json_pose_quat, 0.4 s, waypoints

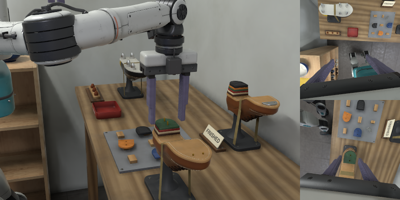R 450 -436 191, 1 0 -100, 98 -19 1, 67. L 336 160 430, 0 0 -100, 0 -100 0, 128. Camera 29 -1131 531, 44 83 -34, 88 -47 2
{"right": {"position": [0.450, -0.436, 0.191], "rotation": [0.001, 0.771, 0.637, 0.004], "gripper": 0.067}, "left": {"position": [0.336, 0.160, 0.430], "rotation": [0.000, 1.000, 0.000, 0.000], "gripper": 0.128}}

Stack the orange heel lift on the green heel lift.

{"right": {"position": [0.447, -0.360, 0.196], "rotation": [-0.001, 0.792, 0.611, 0.004]}, "left": {"position": [0.336, 0.161, 0.430], "rotation": [0.000, 1.000, 0.001, 0.000]}}
